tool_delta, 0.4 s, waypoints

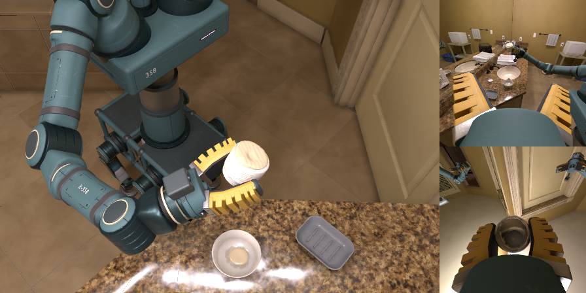R 44 498 304, 88 -37 30, -32 0 95, 49. L 307 420 740, -55 7 -83, -83 11 55, 87. Camera 890, 1 82 57, 100 -2 0

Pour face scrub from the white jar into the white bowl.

R631501449501499500490 L499499500500500500501
